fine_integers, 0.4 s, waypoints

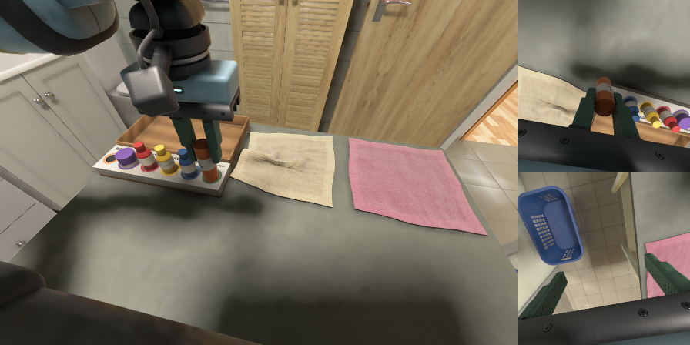R 420 -514 215, 0 0 -100, 0 100 0, 110. L 418 136 176, -1 -1 -100, -5 100 -1, 24. Base. Head 11 49. Camera 224 16 375, 65 13 -75, 20 -98 0
41988,-51408,21527,-2,31410,11,11000,41757,13643,17631,807,-31318,107,2379,0,0,0,1991,8515

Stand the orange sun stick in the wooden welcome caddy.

41971,-51428,21557,-3,31410,-3,11000,43958,27827,16257,298,-31313,99,1616,5,6,1,1968,8517
